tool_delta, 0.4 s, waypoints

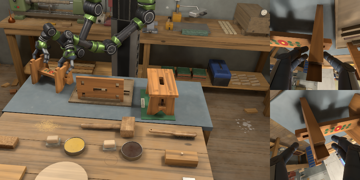R -641 863 1571, -2 80 -59, 90 -25 -37, 88, tips 0 -53 146, 12 52 147, -12 52 147. L -447 874 1468, -30 82 -49, 88 3 -48, 36, tips 0 28 145, 12 -26 147, -12 -26 146. Base. Camera 1882, 2 57 82, 100 -4 0

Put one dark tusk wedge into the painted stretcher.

R537522425506486484501t500500500i500500500m500500500 L444506447509494497501t500500500i500500500m500500500 B500500500
